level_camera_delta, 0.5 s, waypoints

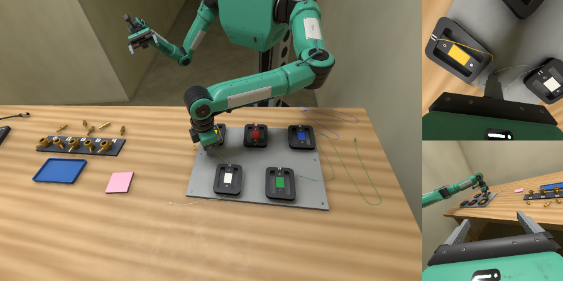R -364 402 983, 35 16 -92, -93 15 -33, 110. L -81 556 458, 0 100 0, 35 0 -94, 0. Camera 586, -10 74 67, 99 13 0

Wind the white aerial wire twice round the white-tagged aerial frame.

R500500500 L461500492500438500500
